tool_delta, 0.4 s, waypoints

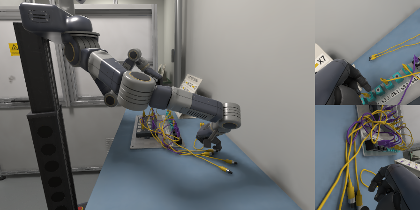R 220 366 660, 38 87 32, -64 0 77, 16, tips 17 25 107, 17 69 108, 7 43 74, -10 40 66, -21 39 59. L -10 185 979, 0 100 0, -100 0 -2, 10, tips 15 -29 124, 15 -64 125, 6 -43 74, -10 -40 66, -22 -39 60. Base. Camera 405, 0 26 96, 100 1 0

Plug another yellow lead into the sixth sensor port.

R515501527499499499499t500500500i500500500m500500500r500500500l501500500 L500500500500500500499t501500500i499499500m500500500r500500500l500500500 B500500500
